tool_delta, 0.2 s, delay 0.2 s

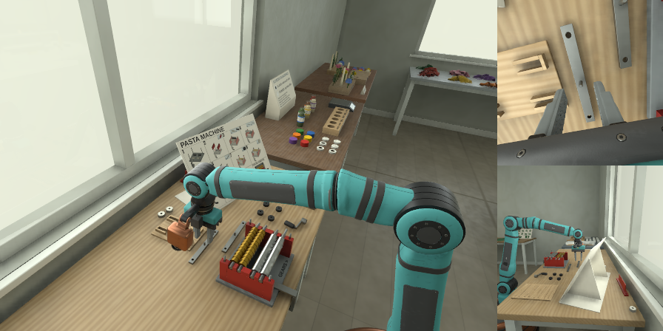R -106 693 667, 0 100 0, 90 0 -43, 37. Base. Camera 740, 3 53 85, 100 -6 0

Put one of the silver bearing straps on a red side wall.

R500501513500500500495
